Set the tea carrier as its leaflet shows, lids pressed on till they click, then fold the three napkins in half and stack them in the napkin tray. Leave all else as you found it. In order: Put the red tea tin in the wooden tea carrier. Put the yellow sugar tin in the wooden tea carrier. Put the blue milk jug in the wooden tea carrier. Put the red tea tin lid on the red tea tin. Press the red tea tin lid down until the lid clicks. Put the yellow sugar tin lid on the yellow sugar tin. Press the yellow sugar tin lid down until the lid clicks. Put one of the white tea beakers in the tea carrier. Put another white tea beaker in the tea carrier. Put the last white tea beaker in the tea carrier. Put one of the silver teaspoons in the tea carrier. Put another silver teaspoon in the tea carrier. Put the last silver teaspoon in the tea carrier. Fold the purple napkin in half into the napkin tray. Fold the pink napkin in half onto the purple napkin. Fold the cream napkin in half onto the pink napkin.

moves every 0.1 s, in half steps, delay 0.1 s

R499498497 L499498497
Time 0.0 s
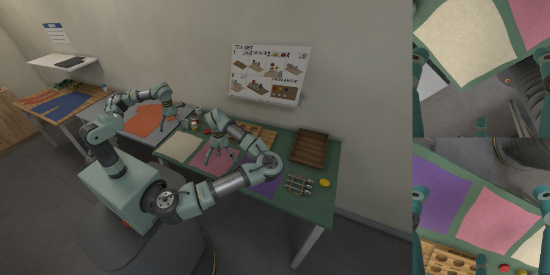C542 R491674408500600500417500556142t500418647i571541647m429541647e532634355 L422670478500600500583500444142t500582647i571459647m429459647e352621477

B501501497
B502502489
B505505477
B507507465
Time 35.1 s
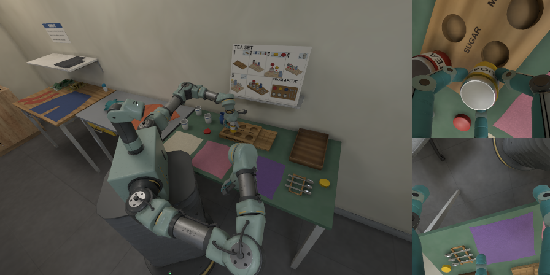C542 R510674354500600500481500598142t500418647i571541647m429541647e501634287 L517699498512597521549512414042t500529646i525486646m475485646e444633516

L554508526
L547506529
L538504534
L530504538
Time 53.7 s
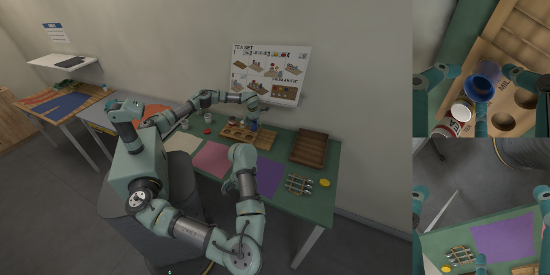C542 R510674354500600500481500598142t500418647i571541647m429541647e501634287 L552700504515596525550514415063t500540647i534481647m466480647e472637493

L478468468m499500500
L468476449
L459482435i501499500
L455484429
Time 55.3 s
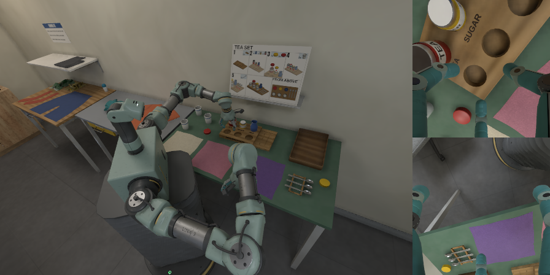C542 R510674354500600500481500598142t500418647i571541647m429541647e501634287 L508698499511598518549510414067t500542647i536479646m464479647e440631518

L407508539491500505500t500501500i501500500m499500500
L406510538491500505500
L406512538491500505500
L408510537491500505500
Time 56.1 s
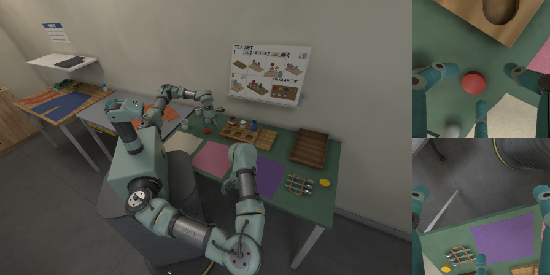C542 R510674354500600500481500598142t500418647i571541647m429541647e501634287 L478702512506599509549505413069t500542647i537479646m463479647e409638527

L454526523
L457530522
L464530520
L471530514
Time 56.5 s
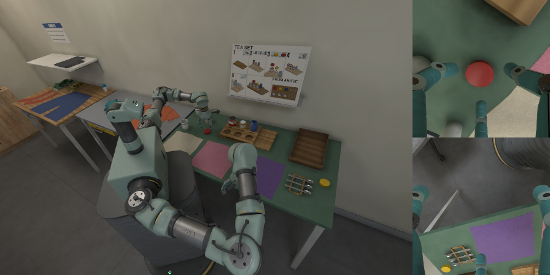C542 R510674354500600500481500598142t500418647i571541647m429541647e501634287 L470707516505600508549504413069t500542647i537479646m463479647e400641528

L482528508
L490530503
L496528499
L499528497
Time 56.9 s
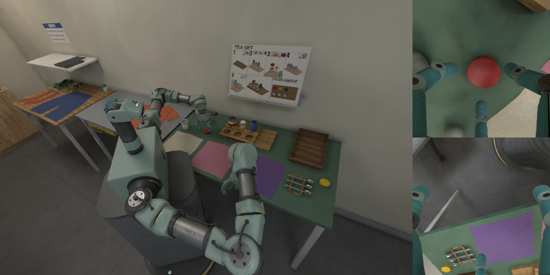C542 R510674354500600500481500598142t500418647i571541647m429541647e501634287 L468713518505600508549505413069t500542647i537479646m463479647e396643528

L499524497
L498520499
L498516499
L499514497
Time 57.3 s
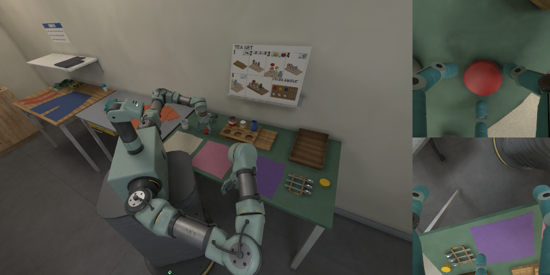C542 R510674354500600500481500598142t500418647i571541647m429541647e501634287 L468718518505600508549505413069t500542647i537479646m463479647e397644528

L499510497
hold
L498502499
hold
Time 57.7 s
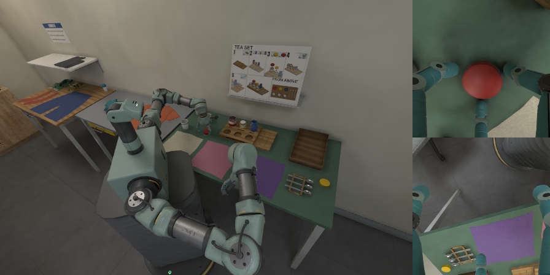C542 R510674354500600500481500598142t500418647i571541647m429541647e501634287 L468719518505600508549505413069t500542647i537479646m463478646e397644528

hold
L498500499t500499499i499500500m500501500
L499498497t500495499i497502500m503502500
Lt500489500i490506500m510506500
Lt500497500i496503499m504503500
Lt500494499i491505498m511507498
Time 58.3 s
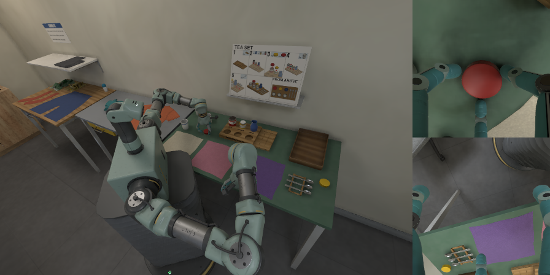C542 R510674354500600500481500598142t500418647i571541647m429541647e501634287 L467719518505600508549505413058t500535646i532482647m467480646e397644528

Lt500490497i487507496m514508496
Li488507497
Lm511507497
Lt500491498
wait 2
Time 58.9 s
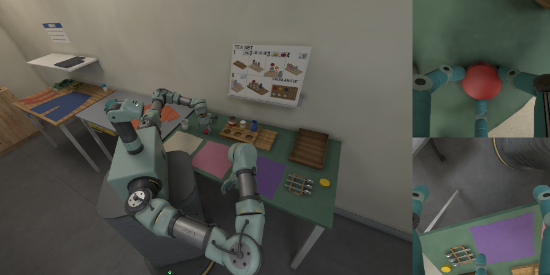C542 R510674354500600500481500598142t500418647i571541647m429541647e501634287 L468719518505600508549505413051t500534646i528483646m471483646e397644528

hold
hold
L501498498
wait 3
L499492497
L499486497
L499480497
L498478499
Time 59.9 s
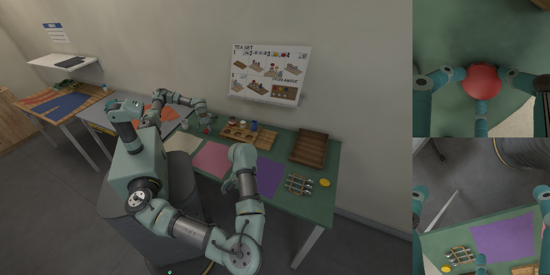C542 R510674354500600500481500598142t500418647i571541647m429541647e501634287 L468718518505600508549505413048t500533646i525485645m472483646e397644528

L498476499i494505498m510508497
L498476499
hold
L499490497
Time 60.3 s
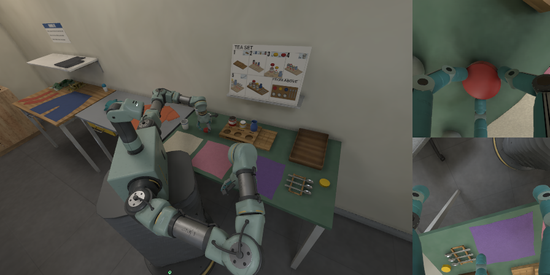C542 R510674354500600500481500598142t500418647i571541647m429541647e501634287 L468715518505600508549505413048t500533646i526486645m473483646e397644528

Li493504498m508509497
hold
hold
hold
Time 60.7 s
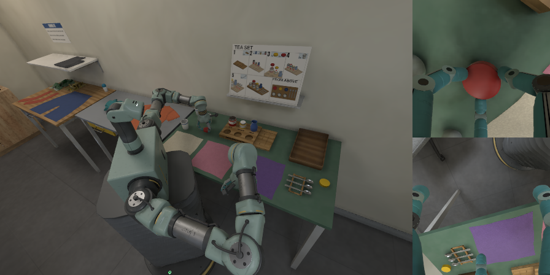C542 R510674354500600500481500598142t500418647i571541647m429541647e501634287 L468714518505600508549505413047t500533646i526486646m472483646e397644528

hold
Lm508510496
hold
hold
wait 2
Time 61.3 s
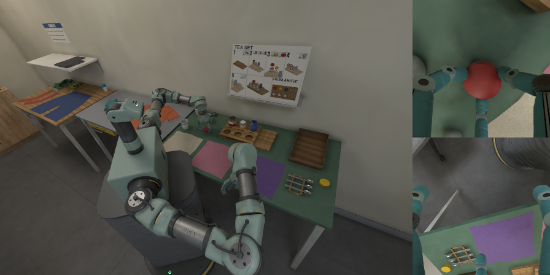C542 R510674354500600500481500598142t500418647i571541647m429541647e501634287 L468714518505600508549505413047t500533646i525486646m472484646e397644528

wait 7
Lt500490497i495504498m508510497
hold
hold
hold
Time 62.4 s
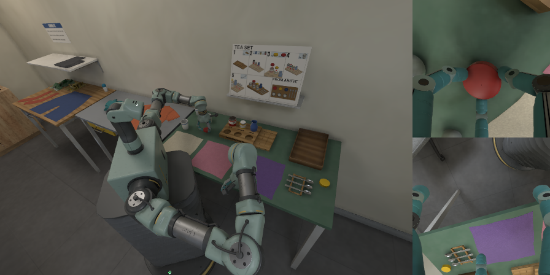C542 R510674354500600500481500598142t500418647i571541647m429541647e501634287 L468714518505600508549505413048t500533646i525486646m471484646e397644528

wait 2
L499502497
L499508497
L499512497
L498514499
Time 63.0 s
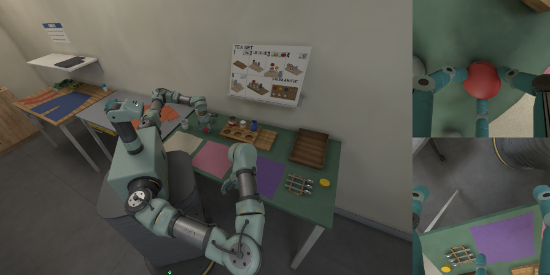C542 R510674354500600500481500598142t500418647i571541647m429541647e501634287 L468715518505600508549505413047t500533646i525486646m471485646e397644528

L498512499
L498512499t500493498i497503498m507506497
L499508497t500498499i499501499m503502499
Lt500501500i501500500m499500500
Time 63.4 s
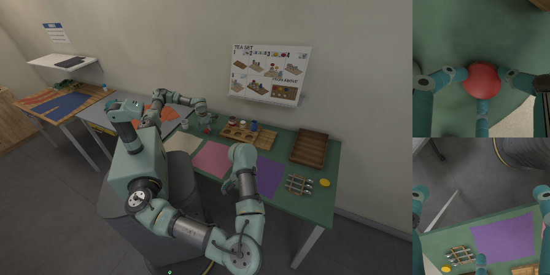C542 R510674354500600500481500598142t500418647i571541647m429541647e501634287 L468718518505600508549505413047t500533646i525486645m471485646e397644528

Lt500502500i502499501m498499500
Lt500503500i503498501m497498500
Lt500504500i505497501m497498500
Lt500505500i510494501m496496500
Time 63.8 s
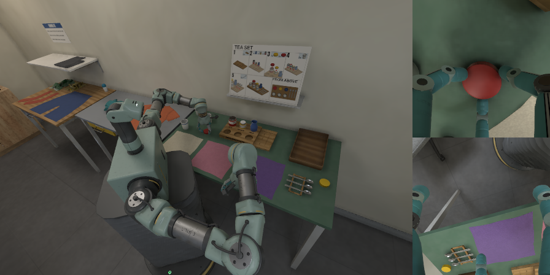C542 R510674354500600500481500598142t500418647i571541647m429541647e501634287 L468718518506599508549505413052t500536646i526485645m468484646e397644528

Li510494501
Li506497501
L499498497497500503500i502499501
L498500499491500505500i499500500
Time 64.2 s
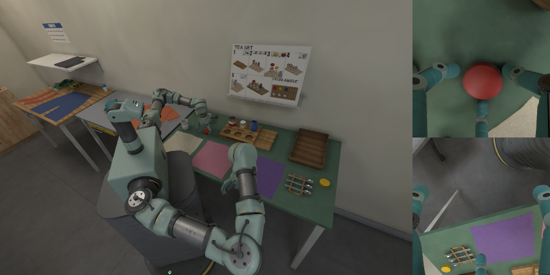C542 R510674354500600500481500598142t500418647i571541647m429541647e501634287 L468719518505600508549505413066t500541646i536479646m465480646e397644528

L500502500489500506500i499500500m500499501
hold
hold
hold
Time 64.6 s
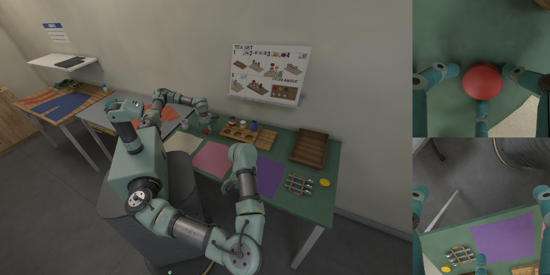C542 R510674354500600500481500598142t500418647i571541647m429541647e501634287 L468719518502600503549502413066t500541646i536479647m464480647e399644528

hold
Lt500499500i497502499m503502499
Lt500495500i493504499m507504499
L497500497t500494499i492505498m508505498
Lt500493499i492505499m508505499
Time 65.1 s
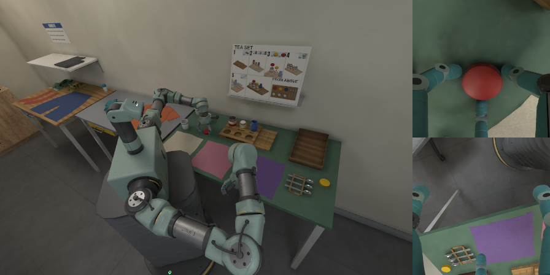C542 R510674354500600500481500598142t500418647i571541647m429541647e501634287 L468720518502600503549501413058t500538646i532482646m468482646e399644528

Lt500494499i493504499m507504499
Lt500494499m507504499
hold
Li494504498
Lm506505498
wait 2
L501490498
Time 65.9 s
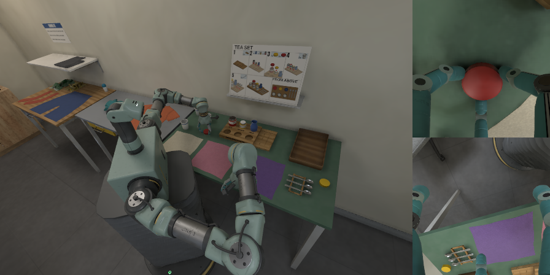C542 R510674354500600500481500598142t500418647i571541647m429541647e501634287 L468720518502600503549502413051t500535646i528484646m471483646e399644528

L499482497
L499476497
L498472499
L498470499
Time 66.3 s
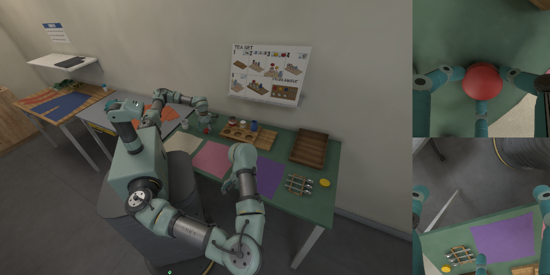C542 R510674354500600500481500598142t500418647i571541647m429541647e501634287 L468717518502600503549501413051t500535646i528484646m471483646e398644528

L499472497
L499480497
hold
hold
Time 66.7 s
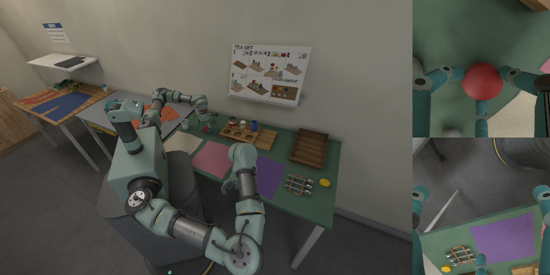C542 R510674354500600500481500598142t500418647i571541647m429541647e501634287 L468714518502600503549501413051t500535646i528484646m471483646e398643528

hold
L503480497503500499500
L506462496
L510442495506500496500
L515434495508500497500
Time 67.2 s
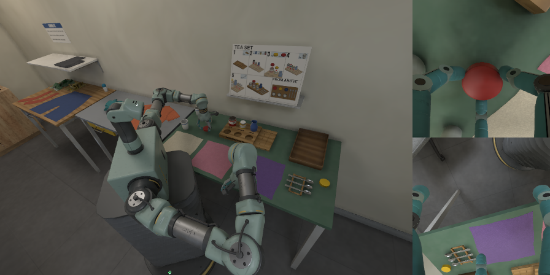C542 R510674354500600500481500598142t500418647i571541647m429541647e501634287 L468711518502600504549502413051t500535646i528484646m471483646e398643528

L519434495509500495500
L527438491508500497500
L543454489509500495500
L560470483509500495500e564472495
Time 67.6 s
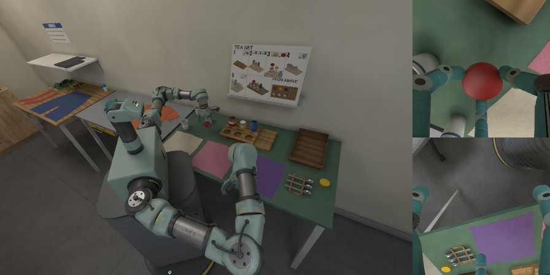C542 R510674354500600500481500598142t500418647i571541647m429541647e501634287 L472701517505600508549504413051t500535646i528484646m471483646e400641528

L573482479510500495500
L579486479511498494500
L580486478511500494500
L580488478509500493500
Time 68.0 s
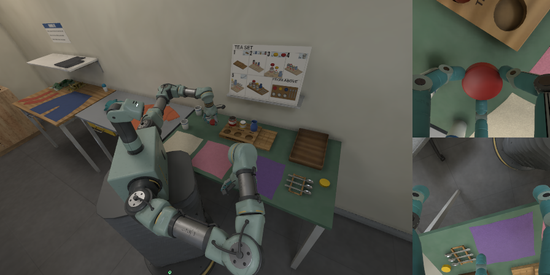C542 R510674354500600500481500598142t500418647i571541647m429541647e501634287 L484697515508599514549508413051t500535646i528484646m471483646e411636527

L579488479509500495500m507503498
L573488483509500495500
L562492494
L552494505504500495500
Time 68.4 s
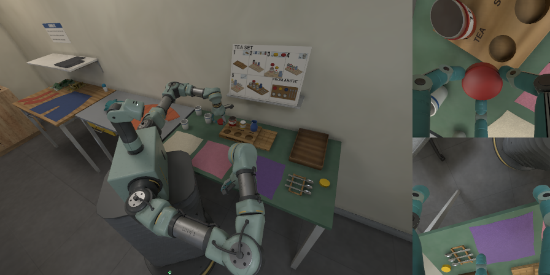C542 R510674354500600500481500598142t500418647i571541647m429541647e501634287 L497695512511598519550511414051t500535646i528484646m471483646e424633524

L545498517
L540500524501500498500
L538502530
L538500530
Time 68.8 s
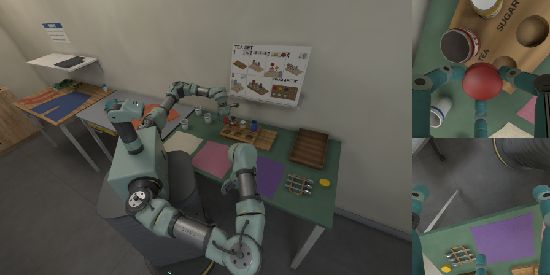C542 R510674354500600500481500598142t500418647i571541647m429541647e501634287 L506695514512597520550512414051t500535646i529484646m471483646e431633522

L532500528500500500500
L525498523
L518498520m506505498
L514498518500500500500
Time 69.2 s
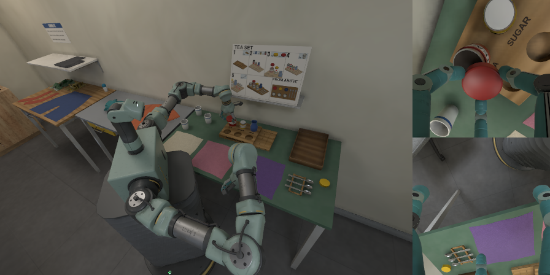C542 R510674354500600500481500598142t500418647i571541647m429541647e501634287 L512696519512597520550512414051t500535646i529484646m471483646e436633520

L512498518
L511498517
L509496516
L509496516498500499500
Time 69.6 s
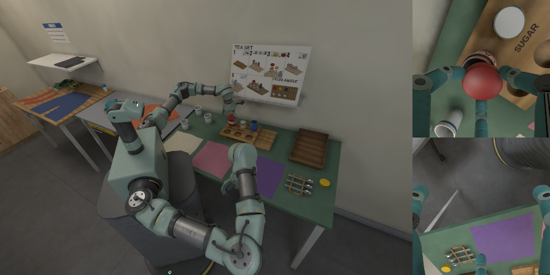C542 R510674354500600500481500598142t500418647i571541647m429541647e501634287 L515696523512597520549512414051t500535646i528484646m471483646e438633519

hold
hold
L498498499
hold
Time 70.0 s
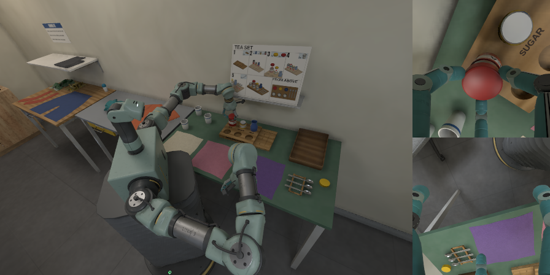C542 R510674354500600500481500598142t500418647i571541647m429541647e501634287 L516696525512597519550511414051t500535646i528484646m471483646e439634519

hold
L498500499
L499502497
L499504497
L499504497499500502500
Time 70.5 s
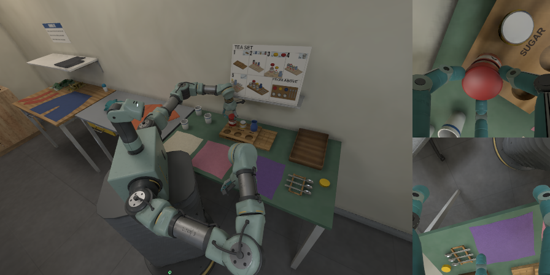C542 R510674354500600500481500598142t500418647i571541647m429541647e501634287 L516697525512597519550511414051t500535646i528484646m471483646e439634519

L498504499
L498504499
L498504499
L499504497
